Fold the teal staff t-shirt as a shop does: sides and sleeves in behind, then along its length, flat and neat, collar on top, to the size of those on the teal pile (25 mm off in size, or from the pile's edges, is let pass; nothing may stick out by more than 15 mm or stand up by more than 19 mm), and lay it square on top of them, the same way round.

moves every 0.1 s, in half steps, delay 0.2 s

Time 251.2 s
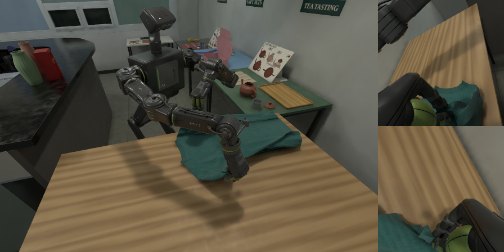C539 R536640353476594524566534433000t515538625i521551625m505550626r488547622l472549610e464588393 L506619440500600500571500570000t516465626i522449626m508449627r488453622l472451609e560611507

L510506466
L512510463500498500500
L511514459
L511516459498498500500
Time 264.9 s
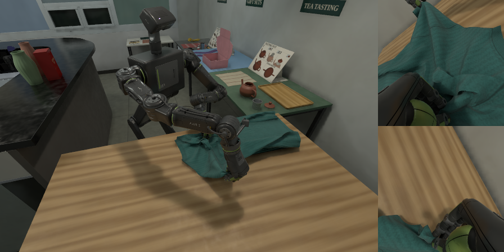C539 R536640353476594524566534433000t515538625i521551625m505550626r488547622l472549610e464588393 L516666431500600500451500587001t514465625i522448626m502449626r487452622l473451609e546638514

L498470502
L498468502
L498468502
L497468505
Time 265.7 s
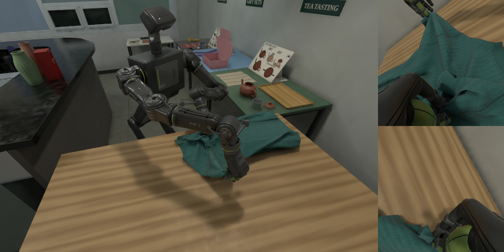C539 R536640353476594524566534433000t515538625i521551625m505550626r488547622l472549610e464588393 L515655432500600500451500587001t515465625i522448626m508449626r487452621l473451609e548634510

hold
hold
hold
hold
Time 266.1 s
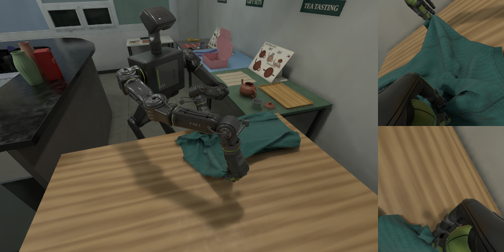C539 R536640353476594524566534433000t515538625i521551625m505550626r488547622l472549610e464588393 L515653432500600500451500587001t515465625i522448626m508449626r487452621l473451609e548633509

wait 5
L500488502
L500478500
L500472498
L501468496
L501464496
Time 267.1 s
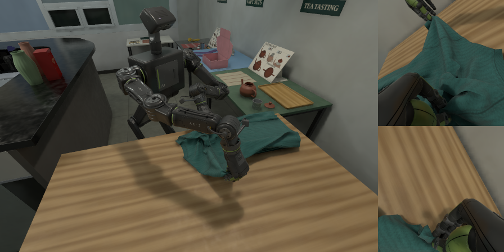C539 R536640353476594524566534433000t515538625i521551625m505550626r488547622l472549610e464588393 L515650432500600500451500587001t515465625i522448626m508449626r487452621l473451609e548632507

L501464496
L501466494
L501466494500502500500
L501468492500504500500e514468487
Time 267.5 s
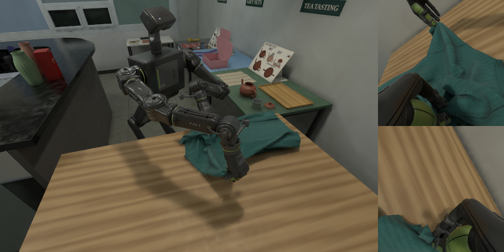C539 R536640353476594524566534433000t515538625i521551625m505550626r488547622l472549610e464588393 L516643430500600500451500587001t515465625i522448626m508449626r487452621l473451609e549628503

L503470491500506500500e523456490
L503474493500506500500e517468493
L501480496500504500500
hold
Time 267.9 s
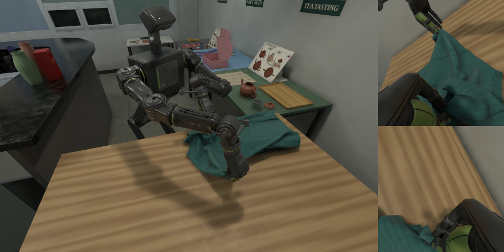C539 R536640353476594524566534433000t515538625i521551625m505550626r488547622l472549610e464588393 L516637428500600500454500589001t515465625i522448626m508449626r487452621l473451609e552621500

L498494502
hold
L498498502
hold
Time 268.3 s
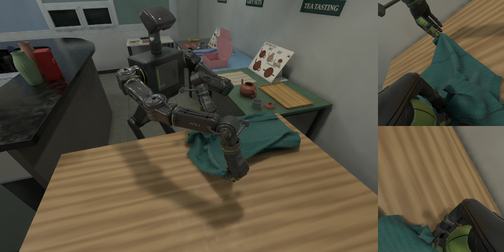C539 R536640353476594524566534433000t515538625i521551625m505550626r488547622l472549610e464588393 L516635427500600500455500589001t515465625i522448626m508449626r487452621l473451609e552620500

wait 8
L497506507
L496516513
L495522515500498500500
L495526515
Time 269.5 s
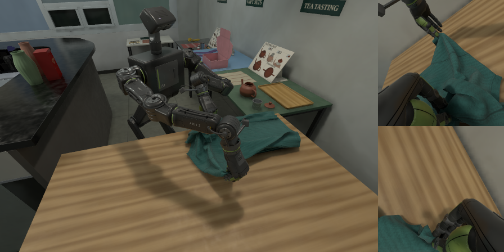C539 R536640353476594524566534433000t515538625i521551625m505550626r488547622l472549610e464588393 L516636428500600500455500589001t515465625i522448626m508449626r487452621l473451609e552622501

L494530513500498500500
L496534511500496500500
L497536509
L499538504500498500500
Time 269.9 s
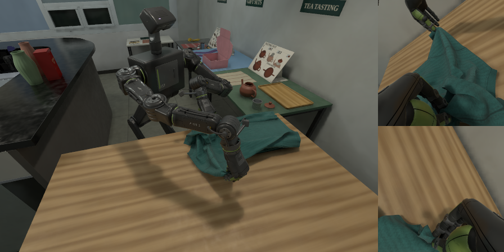C539 R536640353476594524566534433000t515538625i521551625m505550626r488547622l472549610e464588393 L515643431500600500453500588001t515465625i522448626m508449626r487452621l473451609e551626504

L500540502500496500500
L500542498
L501540494
L504536491
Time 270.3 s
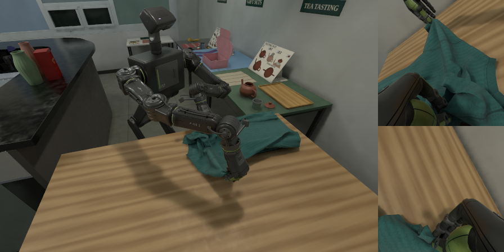C539 R536640353476594524566534433000t515538625i521551625m505550626r488547622l472549610e464588393 L515652431500600500451500587001t515465625i522448626m508449626r487452621l473451609e550630508

L505534485e497504505
L509530480
L510524478
L509522480
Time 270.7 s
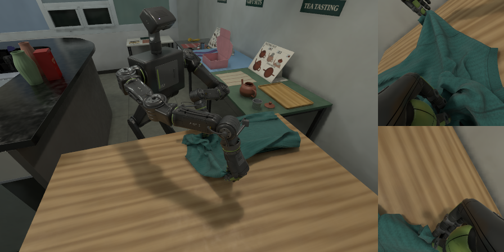C539 R536640353476594524566534433000t515538625i521551625m505550626r488547622l472549610e464588393 L516660428500600501451500587001t515465625i522448626m508449626r487453621l473451609e549632509

L507516482
L508512486498498500500
L504506491
hold
